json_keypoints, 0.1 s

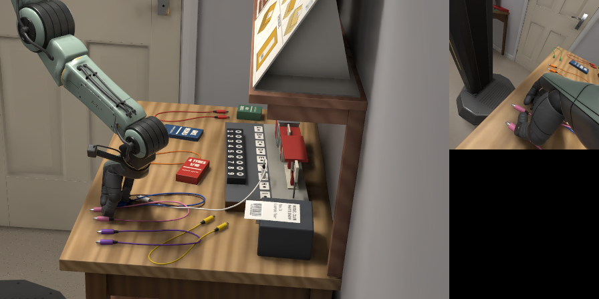R 339 -261 -1, -26 -12 -96, -8 99 -10, 10, tips 22 35 129, 24 76 131, 8 53 89, -13 48 79. Camera 402 -1720 866, 12 89 -44, 99 -11 5
{"arm": {"points": [371.1, -247.0, 114.0, 340.6, -275.8, 0.5, 338.1, -245.9, -2.4], "thumb": [22.1, 35.0, 128.5], "index": [23.5, 75.9, 130.5], "middle": [8.4, 52.8, 89.2], "ring": [-13.1, 48.3, 79.4]}}

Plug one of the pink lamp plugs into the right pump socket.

{"arm": {"points": [371.3, -247.4, 112.6, 340.4, -273.6, -1.0, 338.4, -249.7, -3.4], "thumb": [22.0, 39.1, 128.5], "index": [23.6, 71.5, 130.4], "middle": [8.4, 52.8, 89.3], "ring": [-13.1, 48.3, 79.5]}}
